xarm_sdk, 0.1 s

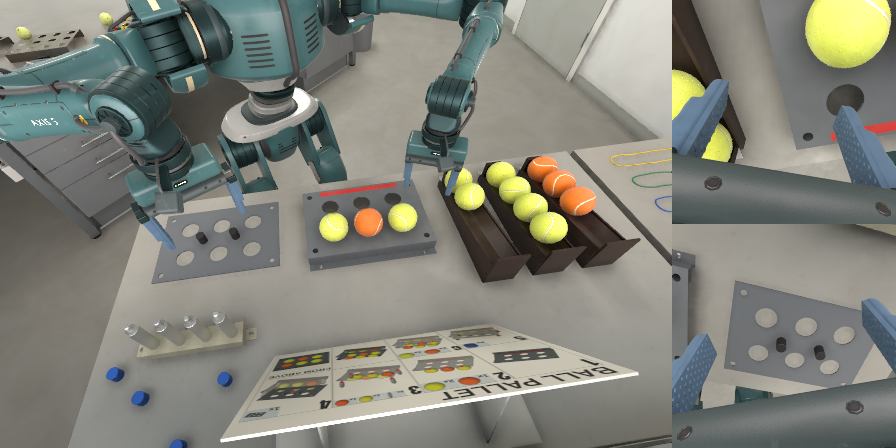R 399 -318 239, 0 0 -100, 0 -100 0, 110. L 477 122 116, 0 0 -100, -80 -61 0, 80. Base. Camera 791 -307 626, -53 31 -79, 57 82 -6
right.set_servo_cartesian([399.2, -318.4, 239.0, -180.0, 0.0, 0.0])
right.set_gripper_position(850)
left.set_servo_cartesian([477.3, 122.1, 115.9, -179.9, -0.3, -52.7])
left.set_gripper_position(618)
base.move(0.0, 0.0, 0.0)

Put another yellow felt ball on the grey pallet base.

left.set_servo_cartesian([474.3, 166.4, 115.9, -179.9, -0.3, -43.3])
base.move(-0.1, 0.1, 0.0)
